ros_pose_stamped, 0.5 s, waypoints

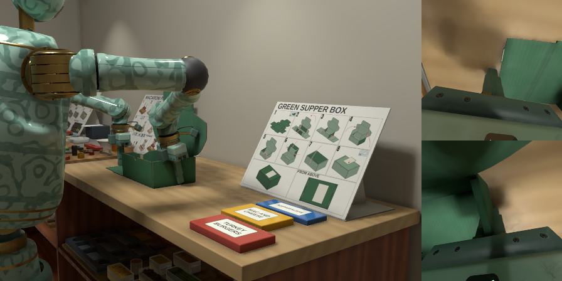R 514 -81 20, 24 -2 -97, -5 -100 1, 9. L 517 332 12, 0 0 -100, -15 -99 0, 0. Base. Camera -250 -1223 327, 61 78 -13, 79 -62 0
right_pose: {position: {x: 0.5145, y: -0.0805, z: 0.0197}, orientation: {x: 0.992, y: -0.023, z: 0.122, w: 0.006}}
right_gripper: {position: 0.0090}
left_pose: {position: {x: 0.5168, y: 0.3315, z: 0.0120}, orientation: {x: -0.997, y: 0.073, z: 0.000, w: 0.001}}
left_gripper: {position: 0.0000}
base: {forward: 0.0000, left: 0.0000, turn_left: 0.000}

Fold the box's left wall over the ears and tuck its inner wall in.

right_pose: {position: {x: 0.5156, y: -0.0808, z: 0.0132}, orientation: {x: 0.992, y: -0.023, z: 0.125, w: 0.007}}
right_gripper: {position: 0.0000}
left_pose: {position: {x: 0.5157, y: 0.3189, z: 0.0184}, orientation: {x: -0.995, y: 0.068, z: -0.072, w: -0.023}}
